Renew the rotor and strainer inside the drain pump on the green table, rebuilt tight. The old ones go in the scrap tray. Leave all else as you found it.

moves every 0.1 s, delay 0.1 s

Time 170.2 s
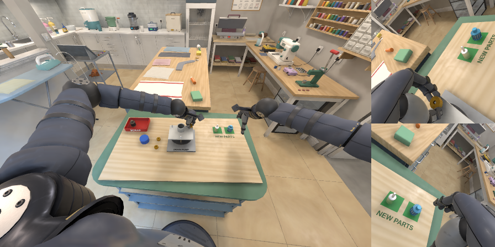C546 R575622364500600500514500599096t515488623i521606624m504606625r487607622l472604602e610555271 L507630369500600500469500405015t515468624i524438625m507438625r490457556l478458551e424555332 E522546

L501498500500446500500t502481493i498509497m499510496
L501499500500445500500t502482494m499509496
R501500500 L501500500500451500500t501483494i499508497e543509506
L501500500499460501500t501484495i499508498
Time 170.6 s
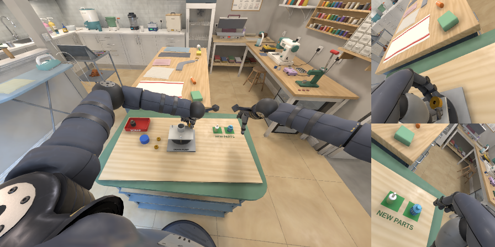C546 R575622364500600500514500599096t515488623i521606624m504606625r487607622l472604602e610555271 L507630369501600500545500411015t516468624i523438625m506438625r490457556l478458551e441559335 E522546

L500498500499474501500m500508497
L500497500500489500500t501483494
L500496500500497500500
L500494500t501484495
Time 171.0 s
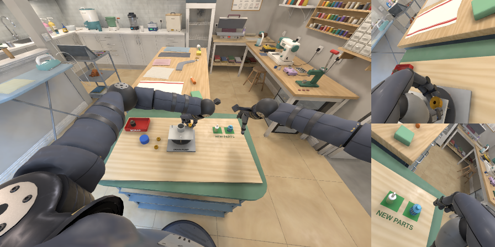C546 R575622364500600500514500599096t515488623i521606624m504606625r487607622l472604602e610555271 L507629370500600500565500424015t516468624i524438625m506438625r490457556l478458551e447560335 E522546

L500495500t500485495i499507498m499507497
hold
Lt500486496
hold
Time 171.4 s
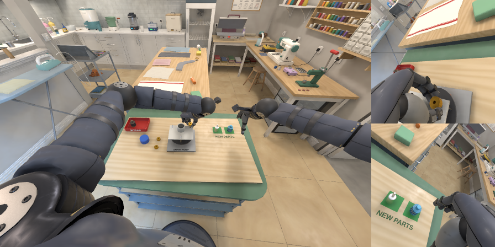C546 R575622364500600500514500599096t515488623i521606624m504606625r487607622l472604602e610555271 L507628370500600500565500424015t515468624i524438625m506438625r490457556l478458551e447559336 E522546

hold
hold
L500491500
L498482500
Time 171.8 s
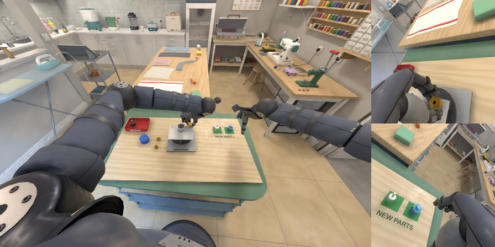C546 R575622364500600500514500599096t515488623i521606624m504606625r487607622l472604602e610555271 L507626370500600500565500424016t515468624i524438625m505438625r490457556l478458551e447559335 E522546

L487478502500501500500
L476480505500503500500e474485499
L464487508500504500500e464488496
R498500500 L455497510500504500500e457494492
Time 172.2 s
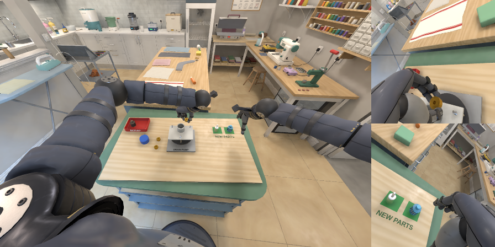C546 R575622364500600500514500599096t515488623i521606624m504606625r487607622l472604602e610555271 L500619371500600500563500422016t515468624i524438625m505438625r490457556l478458551e441555335 E522546

L452507511500505500500e454499489
R500500500 L455514511500505500500e459504488
L457520510500504500500e464505487
L459525508500504500500
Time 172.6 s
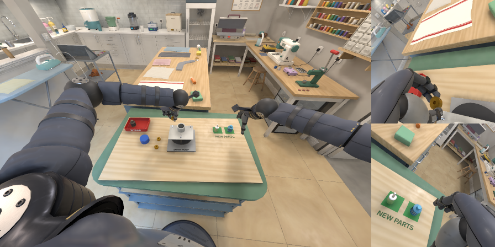C546 R575622364500600500514500599096t515488623i521606624m504606625r487607622l472604602e610555271 L478624377500600500557500418016t515468624i524438625m505438625r490457556l478458551e418554329 E522546

L463530508500504500500
L467535507500504500500t500487496i499506498
L473540506500503500500
L479542505500502500500
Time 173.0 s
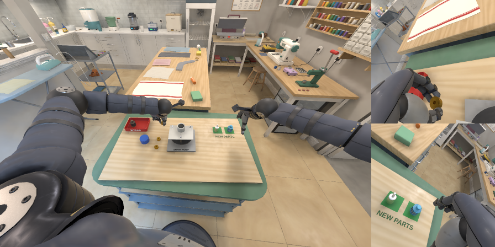C546 R575622364500600500514500599096t515488623i521606624m504606625r487607622l472604602e610555271 L463639380500600500552500414016t515469624i524438625m505438625r490457556l478458551e409560325 E522546

L487541503t500486496e501514499
L493536501e506511502
L497526500
L499516500
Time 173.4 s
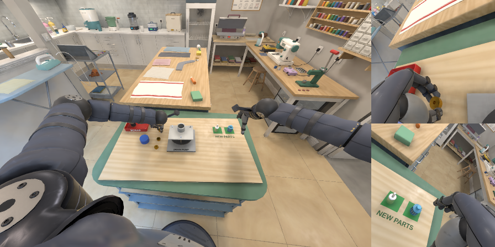C546 R575622364500600500514500599096t515488623i521606624m504606625r487607622l472604602e610555271 L459655381500600500551499414016t514469624i524438625m505438625r490457556l478458551e411566325 E522546

L500507500
hold
hold
hold
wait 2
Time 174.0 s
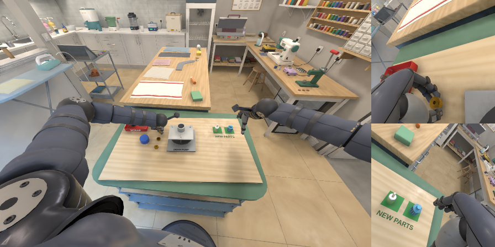C546 R575622364500600500514500599096t515488623i521606624m504606625r487607622l472604602e610555271 L459657381500600500551500414016t514469624i524438625m505438625r490457556l478458551e411567325 E522546

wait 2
L500499500500502500500t500493498i499503499m500504499
L500500500500503500500t501500500i500501500m500501500
L500500500500503500500t500502500i500498500m500498500
L500498499500502500500t500502500i500497500m500497500
L500487499t500503500i500496500m500496500
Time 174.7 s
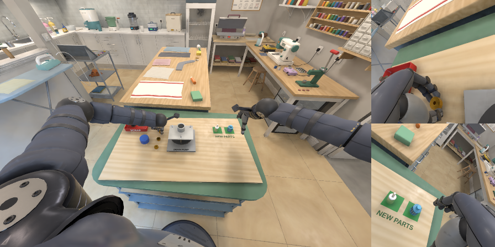C546 R575622364500600500514500599096t515488623i521606624m504606625r487607622l472604602e610555271 L459657381500600500548500412019t515471624i524436625m505437626r490457556l478458551e410566325 E522546

L501475499500501500500t500507500i500492500m500492500r500501502l500501501
L506463498500503500500t500515500i500485500m500485500r500500504l501502505
L512455495500505500500t500516500i500484500m500484500r500501504l500501503e493480498
L521455490500509500500m501489500r500503504l501502504
